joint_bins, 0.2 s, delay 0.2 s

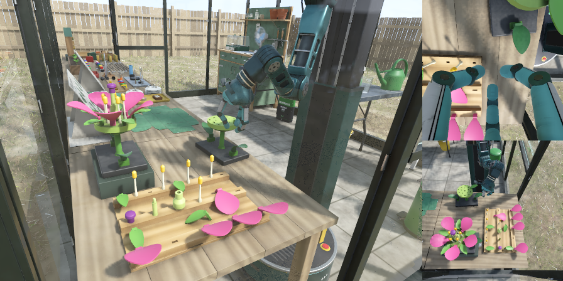R joints -16 13 111 -37 -98 -148, 454 19 198, -7 -17 -98, -83 55 -4, 27, tips 0 -22 153, 19 11 153, -19 11 153. Torso joints 756. Base. Camera 992 646 509, -53 -74 -41, -83 56 4

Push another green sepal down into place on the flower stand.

129 130 123 129 130 129 48 128 128 128 128 128 128 128 128 128 128 140 128 128
